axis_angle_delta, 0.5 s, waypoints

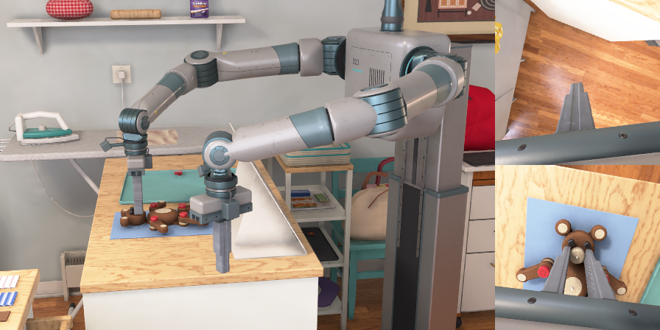R 750 -253 52, 0 0 -100, -33 -94 0, 26. L 757 329 109, 0 0 -100, -99 -15 0, 0. Base. Camera 1329 1539 736, -44 -85 -29, -89 47 -1

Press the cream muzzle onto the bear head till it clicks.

right position: 0.0 0.0 0.4; rotation: 0.27 -0.88 0.39 0.1; gripper: 1.9
left position: -0.1 0.1 0.1; rotation: 0.65 -0.69 -0.31 0.1
base: 0.0 0.0 0.0
